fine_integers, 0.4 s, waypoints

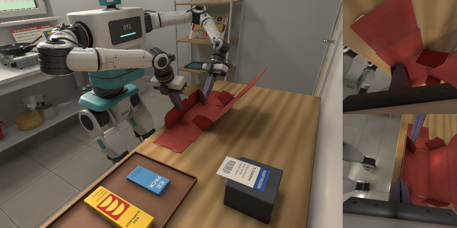R 446 -66 57, 4 42 -91, 100 -1 4, 2. L 484 116 29, -4 -57 -82, 93 -33 18, 0. Base. Camera 867 -747 480, -49 72 -50, 84 54 -5
44617,-6591,5650,-20023,-19912,-4871,246,48403,11629,2921,21790,14572,-5049,0,0,0,0

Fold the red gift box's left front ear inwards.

44495,-6467,5579,-19874,-19978,-4784,0,46948,8676,3733,21319,15382,-5219,0,-3,4,1
